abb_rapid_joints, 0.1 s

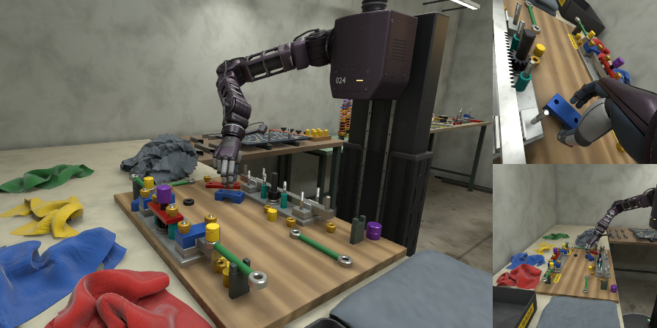R joints 67 53 -102 114 37 -38 44, 440 -112 70, 0 0 -100, 77 64 0, 46, tips 13 10 104, 20 69 105, 6 69 105, -9 34 55, -18 33 50. Torso joints 730. Base. Camera 879 545 319, -58 -78 -25, -81 59 3
MoveAbsJ [66.8,53.4,-102.0,114.1,37.0,-38.2,43.8], vmax, fine, tool0;
g_MoveTo 46.0;
Set_thumb [12.7,10.0,104.2];
Set_index [19.6,68.5,105.3];
Set_middle [5.5,68.7,105.0];
Set_ring [-8.6,34.3,55.2];
Set_little [-18.3,33.0,49.7];
Set_torso [730.1];
Set_base [0.0,0.0,0.0];

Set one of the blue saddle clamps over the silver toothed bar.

MoveAbsJ [63.3,49.8,-98.7,111.3,32.1,-41.9,50.5], vmax, fine, tool0;
g_MoveTo 46.3;
Set_thumb [12.8,9.8,104.2];
Set_index [19.6,68.7,105.3];
Set_ring [-8.6,34.3,54.7];
Set_little [-18.3,33.4,49.3];
